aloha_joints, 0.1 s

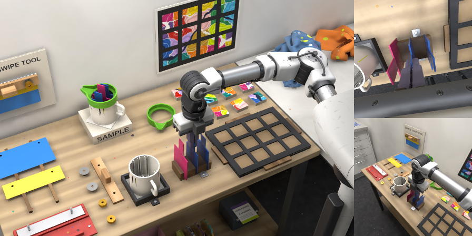R joints 13 97 -83 108 -81 94 -92, 592 316 935, 1 0 -100, 15 -99 0, 2. Torso joints 599. Camera -417 731 2061, 69 -25 -68, -34 -94 1
[0.221, 1.696, -1.454, 1.891, -1.422, 1.643, -1.606, 0.01, 0.599]

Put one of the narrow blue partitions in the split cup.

[0.219, 1.726, -1.417, 1.874, -1.383, 1.671, -1.611, 0.01, 0.599]
